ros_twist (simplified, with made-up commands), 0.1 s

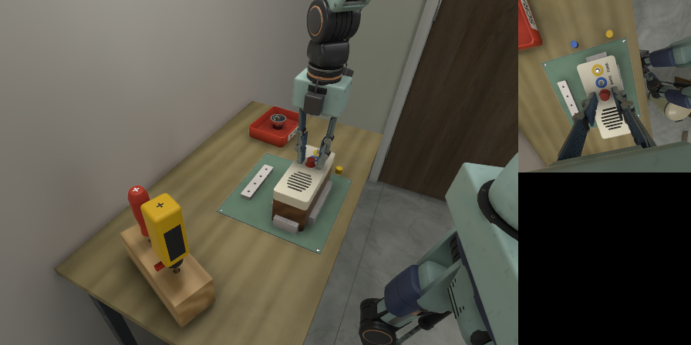R 340 -210 114, 0 0 -100, -96 27 0, 33. Camera 345 359 525, 15 -76 -64, -98 -21 2

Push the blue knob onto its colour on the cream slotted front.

twist: {linear: {x: 0.000, y: 0.000, z: 0.000}, angular: {x: 0.00, y: 0.00, z: 0.00}}
gripper: {position: 0.033}
